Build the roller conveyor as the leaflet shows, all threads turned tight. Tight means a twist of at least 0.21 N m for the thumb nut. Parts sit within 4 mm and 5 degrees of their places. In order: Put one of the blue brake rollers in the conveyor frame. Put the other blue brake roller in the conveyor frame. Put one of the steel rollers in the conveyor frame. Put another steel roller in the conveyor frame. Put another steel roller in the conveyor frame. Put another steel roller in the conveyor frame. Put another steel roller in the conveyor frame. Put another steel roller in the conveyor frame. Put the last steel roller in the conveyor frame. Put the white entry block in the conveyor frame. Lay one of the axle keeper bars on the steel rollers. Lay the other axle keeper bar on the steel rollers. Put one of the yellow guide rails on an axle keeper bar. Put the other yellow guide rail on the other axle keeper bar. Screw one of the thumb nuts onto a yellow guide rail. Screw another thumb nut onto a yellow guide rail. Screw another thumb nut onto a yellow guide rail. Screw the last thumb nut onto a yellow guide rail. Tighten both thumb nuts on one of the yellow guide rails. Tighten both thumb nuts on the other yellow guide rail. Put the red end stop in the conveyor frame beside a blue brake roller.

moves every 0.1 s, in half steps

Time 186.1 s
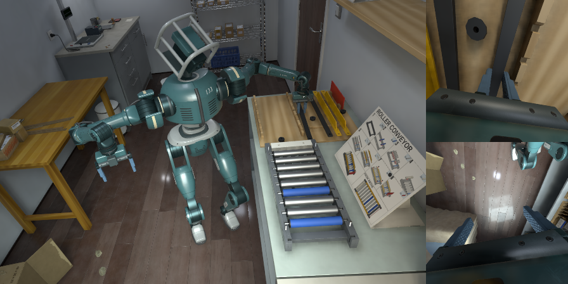C537 R385695467501600499593500537110e334670514 L608737617501600501400501506023e542673653

L500460500e497490503
L497430494e501482501
L494406484e500476503
L482414457e507482499
L464444419
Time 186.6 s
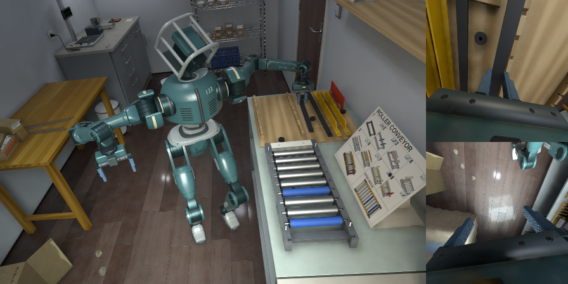C537 R385694467501600499593500537110e334670514 L605719611501600501400501505023e542668653

L453476392499498501500
L449492381e543502479
L448500380e554504473
L448500380499500501500e562498468
L448500380e574496454
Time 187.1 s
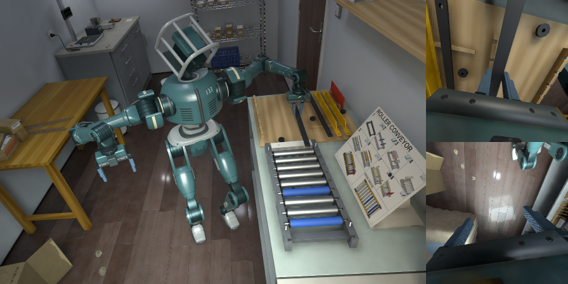C537 R385695467501600499593500537110e334671514 L591717580501600500400501504023e554667648

L448500380e581500443
L449500381
L448498380497498500500
L448500380
L448500380
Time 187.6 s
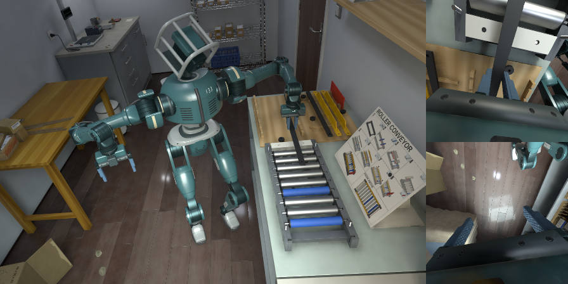C537 R385695467501600499593500537110e334670514 L579717551501600499400501503023e576665627

L448500380
L449498381
L449498379497498500500
L449498379
L448498380
